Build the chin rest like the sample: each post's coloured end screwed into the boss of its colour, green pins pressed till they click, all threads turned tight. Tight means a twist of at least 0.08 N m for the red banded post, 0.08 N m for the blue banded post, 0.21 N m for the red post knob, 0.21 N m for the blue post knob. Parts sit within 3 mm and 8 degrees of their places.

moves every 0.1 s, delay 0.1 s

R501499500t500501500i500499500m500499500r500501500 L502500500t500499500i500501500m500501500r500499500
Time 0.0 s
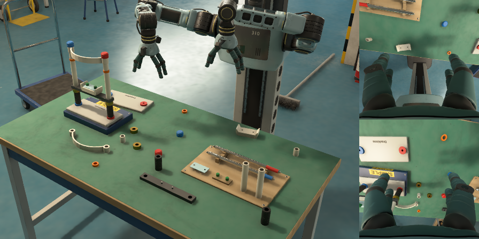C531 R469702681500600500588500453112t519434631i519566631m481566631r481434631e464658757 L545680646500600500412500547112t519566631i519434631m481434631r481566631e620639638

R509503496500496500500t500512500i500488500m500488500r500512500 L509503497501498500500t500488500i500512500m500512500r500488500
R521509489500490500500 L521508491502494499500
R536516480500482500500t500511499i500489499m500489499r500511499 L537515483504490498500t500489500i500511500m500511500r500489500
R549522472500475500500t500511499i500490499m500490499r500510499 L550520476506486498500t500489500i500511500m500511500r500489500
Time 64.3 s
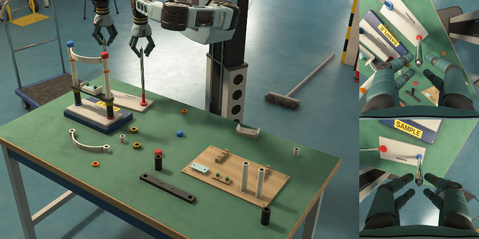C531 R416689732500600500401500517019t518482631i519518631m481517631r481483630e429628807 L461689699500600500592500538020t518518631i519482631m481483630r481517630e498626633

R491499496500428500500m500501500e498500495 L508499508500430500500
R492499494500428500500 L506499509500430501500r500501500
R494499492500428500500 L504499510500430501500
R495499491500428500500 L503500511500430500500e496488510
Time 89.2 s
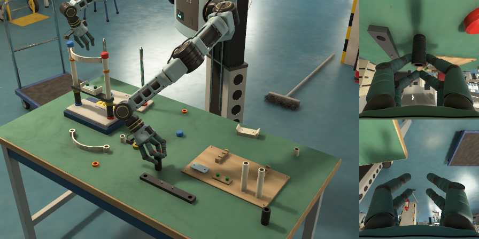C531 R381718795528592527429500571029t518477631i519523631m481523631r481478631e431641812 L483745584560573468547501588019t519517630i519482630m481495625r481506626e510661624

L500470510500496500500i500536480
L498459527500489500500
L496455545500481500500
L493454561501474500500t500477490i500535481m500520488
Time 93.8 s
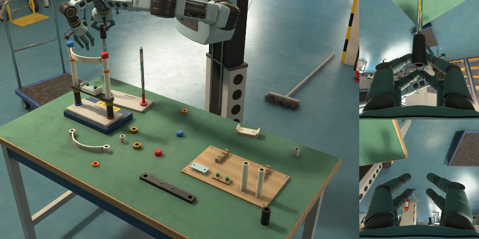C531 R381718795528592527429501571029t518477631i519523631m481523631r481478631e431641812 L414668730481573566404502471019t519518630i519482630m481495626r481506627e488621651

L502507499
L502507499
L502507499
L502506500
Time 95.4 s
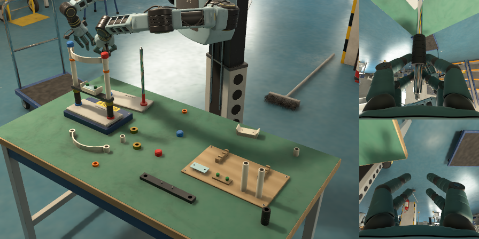C531 R381718795528592527429500570029t518477631i519523631m481523631r481478631e431641812 L414700730482573566404502471019t519517630i519482630m481495626r481506627e485636651

L501570499
L501569499
L501563500
L502555500
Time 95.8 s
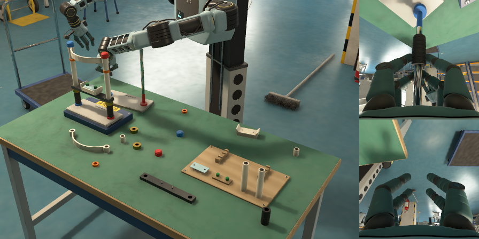C531 R381718795527592527429500571029t518477631i519523631m481523631r481478631e431641812 L414723730482573566404502471019t519517630i519482631m481495626r481506627e484651655

L502544500
L502534500
L501521499
hold
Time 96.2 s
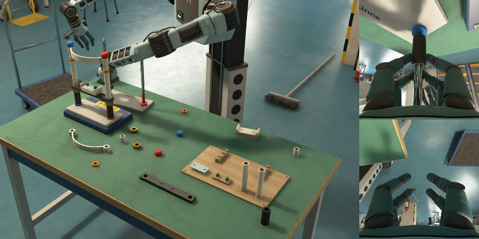C531 R381718795528592527429501571029t518477631i519523631m481523631r481478631e431641812 L414737730482573566404502471019t519517630i519482630m481495626r481506627e485663660

hold
Lt500482493r500485491
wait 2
L501500500t500491497i500517494m500508496r500492496
Lt500500499i500501500m500499500r500499500
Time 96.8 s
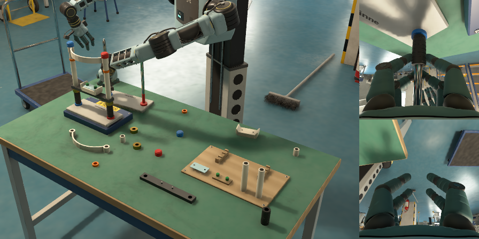C531 R381718795528592527429501571029t518477631i519523631m481523631r481478631e431641812 L414739730481573566404502471020t519518630i519482630m481495626r481506627e485664662

Lt500502500i500498500m500498500r500502500
Lt500504500i500496500m500496500r500504500
Lt500511501i500490500m500485502r500515502
L502500500t500512501i500487500m500481503r500518503
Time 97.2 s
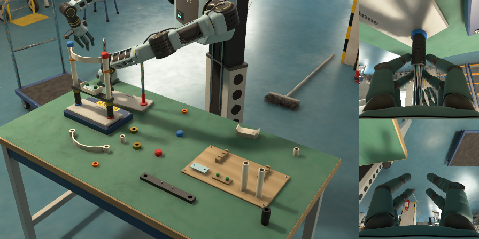C531 R381718795528592527429501571029t518477631i519523631m481523631r481478631e431641812 L414739730481573566404502471027t519521630i519478631m481492627r481509627e485665662

Lt500507500i500493500m500483503r500517503
L502497499t500502500i500498500m500489502r500511502
L502483500m500494501
L501466500m500496501r500504500
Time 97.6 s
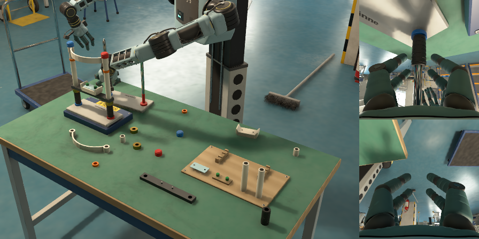C531 R381718795528592527429501571029t518477631i519523631m481523631r481478631e431641812 L414739730481573566404502471044t519530631i519469631m481473630r481527631e485665662

L501446500r500502500
L502431500
L502421500e497446482
L503415500e499444485
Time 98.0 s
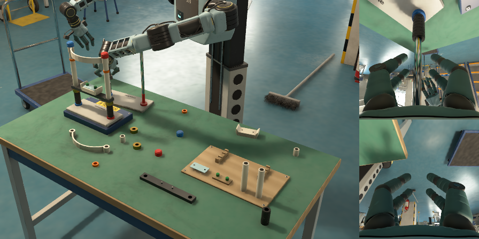C531 R381718795528592527429501571029t518477631i519523631m481523631r481478631e431641812 L414722730481573566404501471044t519530631i519470631m481471631r481529631e484654656

L503413500e502444490
L502412500e505449493
L502413500
L504414497501502500500
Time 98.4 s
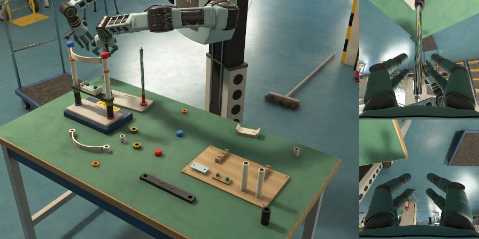C531 R381718795528592527429501571029t518477631i519523631m481523631r481478631e431641812 L414694730480573565404501470044t519530631i519470631m481470631r481529631e485635651

L515425484500507499500
L527438467500513500500
L538459450500520500500
L546477438501524500500
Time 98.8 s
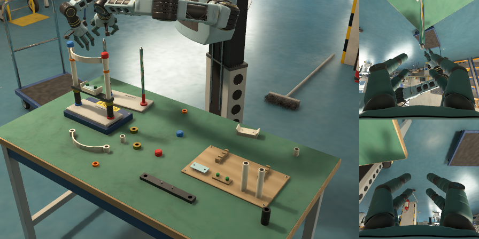C531 R381718795528592527429501571029t518477631i519523631m481523631r481478631e431641812 L419670724486573566402501478044t519530631i519470631m481470631r481529631e489623646

L550493432501526499500
L551504431501527499500
L551511431500527499500e528513467
L551515432500527499500
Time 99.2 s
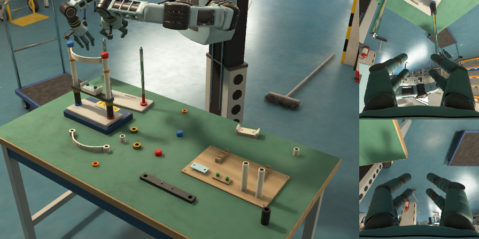C531 R381718795528592527429501571029t518477631i519523631m481523631r481478631e431641812 L434667703504573568400501506044t519530631i519470631m481470631r481529631e499625631

L552518432500527499500
L552519432500527499500
L552520432500527499500
L551520432500527500500
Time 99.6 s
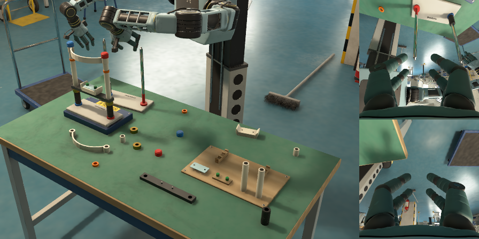C531 R381718795528592527429501571029t518477631i519523631m481523631r481478631e431641812 L451673680524573564406501534044t519530631i519470631m481470631r481529631e509629622

L551520433500527499500e525510485
L551520433499527499500e525507487
L552520433499527499500e525507488
L552520433500527499500e526508489
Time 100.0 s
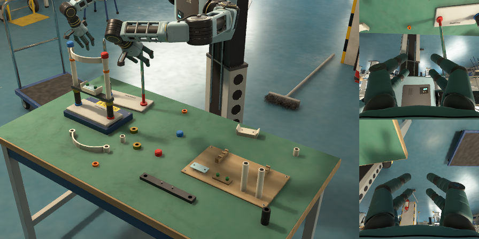C531 R381718795528592527429501571029t518477631i519523631m481523631r481478631e431641812 L467679658541573554420500560044t519530631i519470631m481470631r481529631e519633615

L552520433500527499500e526507490
L552520433500527499500e523497493
L552519433500527499500e522490495
L552519433500527500500e524493495
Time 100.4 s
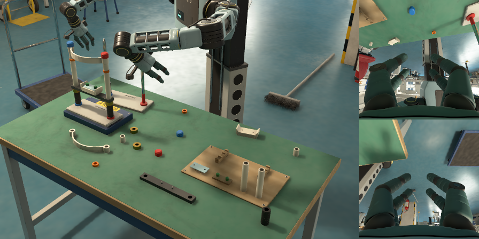C531 R381718795528592527429501571029t518477631i519523631m481523631r481478631e431640812 L483686636555573540441500580044t519530631i519470631m481470631r481529631e528634612

L552519433500527500500e526497495
L552519433499527500500e527501495
L552520433499527499500e528503496
L553520434499526499500e530503497
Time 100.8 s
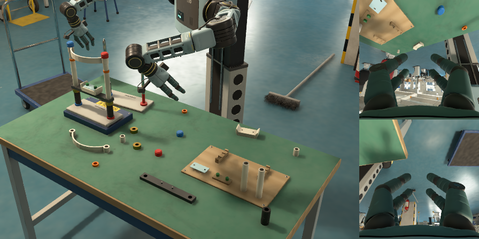C531 R381718795528592527429501571029t518477631i519523631m481523631r481478631e431641812 L499692613564574523466500594044t519530631i519470631m481470631r481529631e537632610

L553520434500526499500e532505498
L553519434500527499500e534509499
L553519434499527499500
L553519434499527499500
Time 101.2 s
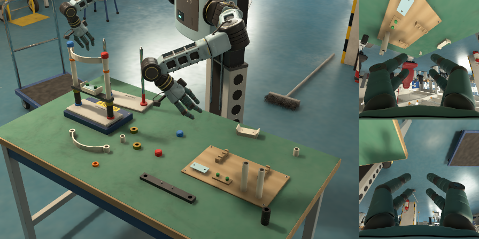C531 R381718795528592527429501571029t518477631i519523631m481523631r481478631e431641812 L516699591567574504494500600044t519530631i519470631m481470631r481529631e548634609

L553519434499527499500
L550518437499526499500
L537513455499519499500
L522507475
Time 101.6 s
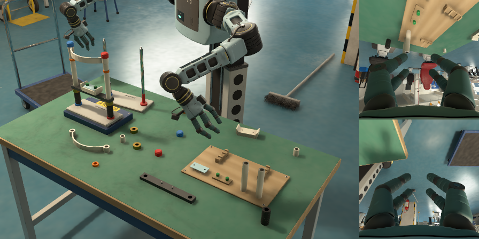C531 R381718795528592527429500571029t518477631i519523631m481523631r481478631e431641812 L531705570566574485523500597044t519530631i519470631m481470631r481529631e559638609

hold
hold
hold
hold
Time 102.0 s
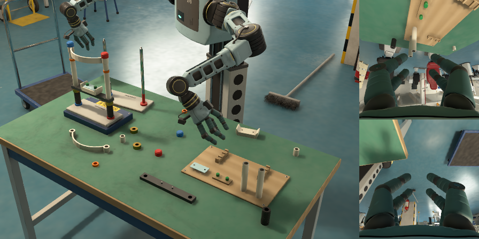C531 R381718795528592527429500571029t518477631i519523631m481523631r481478631e431641812 L535706565565573480529500596044t519530631i519470631m481470631r481529631e562639610

hold
hold
hold
L501499502
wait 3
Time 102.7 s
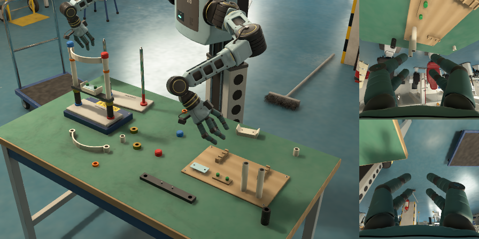C531 R381718795528592527429500571029t518477631i519523631m481523631r481478631e431641812 L535706566565573480529500596044t519530631i519470631m481470631r481529631e563639610

hold
L512504486500506500500
L523509471500512500500
L532512461500515500500
L532511461500515500500
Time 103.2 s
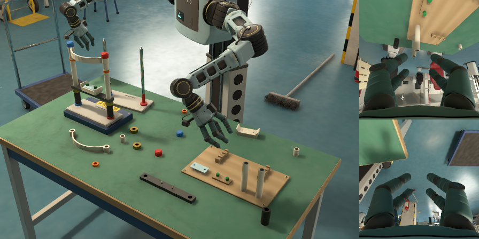C531 R381718795528592527429500571029t518477631i519523631m481523631r481478631e431641812 L539708560564573476536500593044t519530631i519470631m481470631r481529631e564640610

L523507473500511500500
L513503486
hold
hold
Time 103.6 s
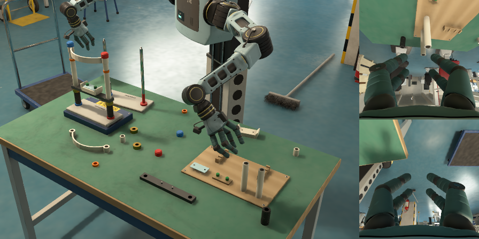C531 R381718795528592527429500571029t518477631i519523631m481523631r481478631e431641812 L545710551561573469546500589044t519530631i519470631m481470631r481529631e569642612

hold
hold
B500503500
B498513500
B496526499
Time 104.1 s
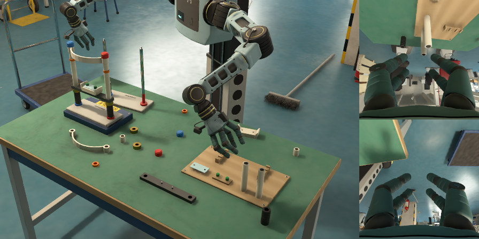C531 R381718795528592527429500571029t518477631i519523631m481523631r481478631e431641812 L546710551560573468546500589044t519530631i519470631m481470631r481529631e569642611

L503502497 B494539499
B493548499
B493555499
B492557498
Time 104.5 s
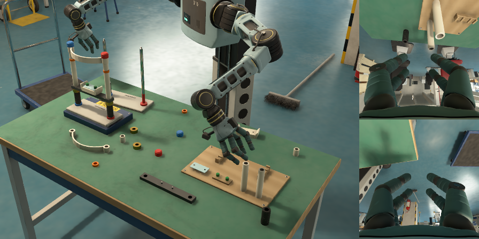C531 R390718783528592527429501571029t518477631i519523631m481523631r481478631e440641800 L554710539560573468546500589044t519530631i519470631m481470631r481529631e578642599

B492556498
B493550499
B494542499
B496530499
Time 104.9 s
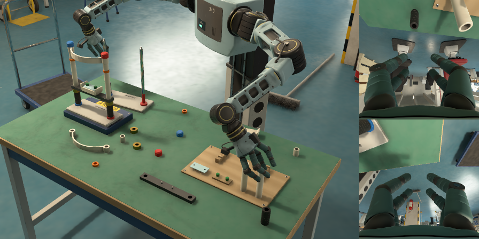C531 R405718764528592527430500571029t518477631i519523631m481523631r481478631e454641781 L568711519560573468547500588044t519530631i519470631m481470631r481529631e591642580

B498517500
hold
hold
L500498503
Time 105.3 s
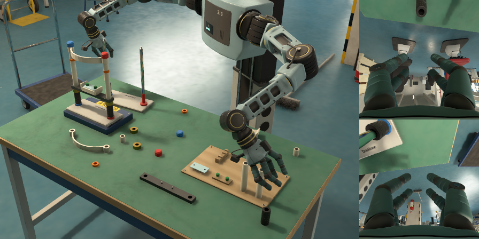C531 R410718757528592527430500571029t518477631i519523631m481523631r481478631e459641774 L573711511560573468547500588044t519530631i519470631m481470631r481529631e597642573

hold
hold
hold
hold
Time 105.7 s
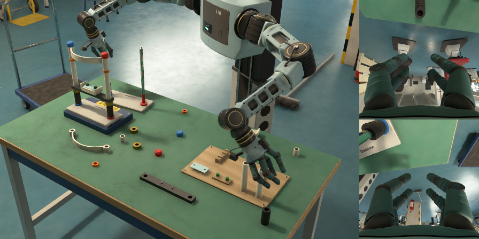C531 R410718758528592527430500571029t518477631i519523631m481523631r481478631e459641775 L572710512560573468547500588044t519530631i519470631m481470631r481529631e596642573

hold
hold
hold
hold
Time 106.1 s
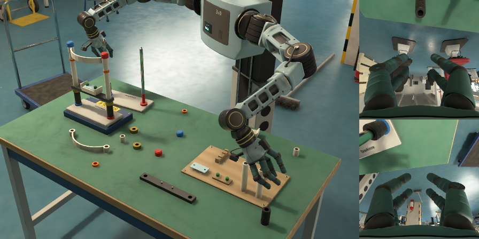C531 R410718757528592527430500571029t518477631i519523631m481523631r481478631e459641774 L572710512560573468547500588044t519530631i519470631m481470631r481529631e596642573

L501513501
L501526501
L501542501
L501551501
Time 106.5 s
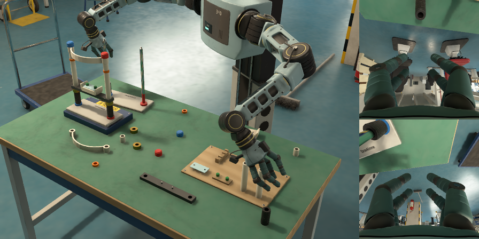C531 R410718757528592527430500571029t518477631i519523631m481523631r481478631e459641774 L572714512560573468547500588044t519530631i519470631m481470631r481529631e595642572

Re499500500 L501549502e479517496
L501541502
L501526502
hold
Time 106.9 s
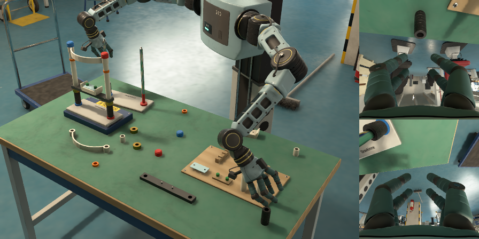C531 R410718757528592527430500571029t518477631i519523631m481523631r481478631e459641774 L572730512561573468547500588044t519530631i519470631m481470631r481529631e587646571

hold
hold
hold
hold
L501511501t500496500i500504500m500504500r500497500
